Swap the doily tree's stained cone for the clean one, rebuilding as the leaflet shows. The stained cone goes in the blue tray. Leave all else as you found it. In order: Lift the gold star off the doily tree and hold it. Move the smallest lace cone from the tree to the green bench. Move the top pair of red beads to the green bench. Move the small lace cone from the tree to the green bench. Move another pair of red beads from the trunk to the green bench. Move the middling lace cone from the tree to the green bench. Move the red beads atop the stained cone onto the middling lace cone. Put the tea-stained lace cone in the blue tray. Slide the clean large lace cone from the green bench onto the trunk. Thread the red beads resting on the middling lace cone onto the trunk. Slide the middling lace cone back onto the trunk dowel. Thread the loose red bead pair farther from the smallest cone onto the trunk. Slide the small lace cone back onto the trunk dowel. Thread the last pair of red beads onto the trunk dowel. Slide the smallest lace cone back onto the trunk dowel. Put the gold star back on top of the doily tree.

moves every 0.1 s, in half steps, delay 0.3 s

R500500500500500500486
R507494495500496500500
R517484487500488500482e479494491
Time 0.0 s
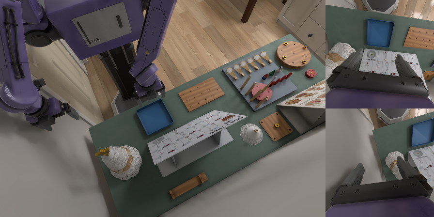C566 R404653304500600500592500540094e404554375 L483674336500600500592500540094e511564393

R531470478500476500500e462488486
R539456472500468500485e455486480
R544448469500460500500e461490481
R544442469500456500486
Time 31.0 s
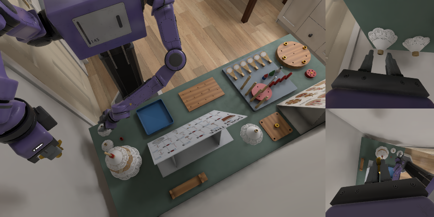C566 R438596267488598485422500563010e400567342 L408727322431571486520500402037e509661377

L561406462500464500500e563442501
L557404453500458500500e553446503
L554408448500456500500e540452503
L552412448500456500500e532460503
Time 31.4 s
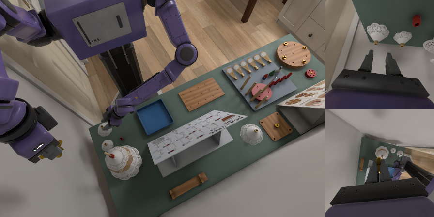C566 R439596267488598485422500563010e400567342 L418714320433571477532500405037e520654378

L550416447500456500500e524464501
L551418445500456500500e518468500
L549418443500456500500e511466496
L550420441500456500500e506466493
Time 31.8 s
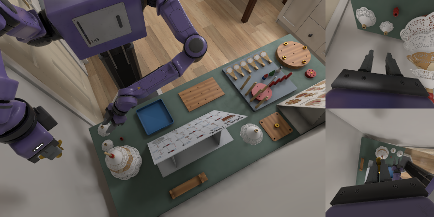C566 R439596267488598485422500563010e400567342 L428698311441571460556500417037e528645378

L548418439500456500500e499462487
L547418432500456500500e493460484
L547422426500458500500e486462481
L542436419500462500500
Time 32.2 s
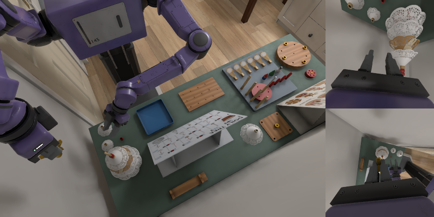C566 R439596267488598485422500563010e400566342 L437684301454571446576500435037e531639378

L534456419500466500500
L517486432498476500500
L502508451
L495516474
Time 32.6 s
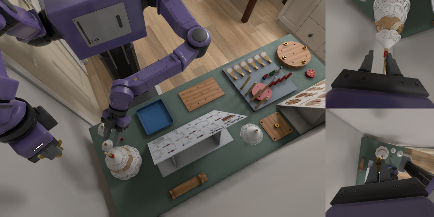C566 R439596267488598485422500563010e400567342 L445671287468571437590501456037e529632375

L496510491500498500500
L498504500
hold
hold
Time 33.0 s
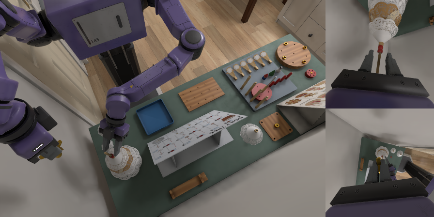C566 R439596267488598485422500563010e400567342 L446671279474571434593500463037e523630371

L495514487
L491524476e479518493
L488530471
L491524477
L495514487
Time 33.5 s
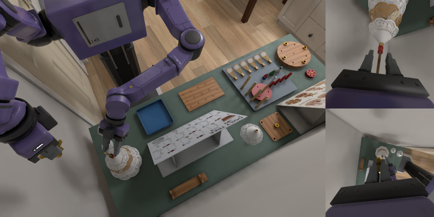C566 R439596267488598485422500563010e400567342 L446672279474571434593500464037e523630371

hold
hold
hold
L500500500500500500464
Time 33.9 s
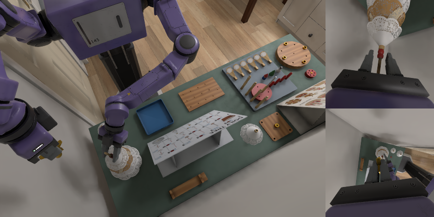C566 R439596267488598485422500563010e400567342 L444676274474571434593500464037e518633369

hold
hold
hold
hold
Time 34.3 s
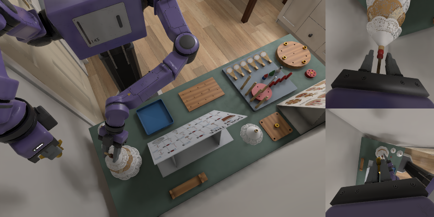C566 R439596267488598485422500563010e400567342 L444676274474571434593500464023e518633369

hold
L498478500
L498454500
L498422500e505464497
L500402500e501458494
L500386500e503448497
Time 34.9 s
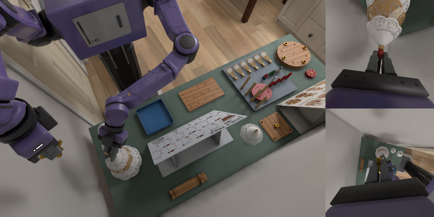C566 R439596267488598485422500563010e400567342 L444675274474571434593500464017e518633369

L501386506500498500500e501446496
L503434531500490500500e517460506
L507496561500478498500e528484514
L514556579500468498500e530508515
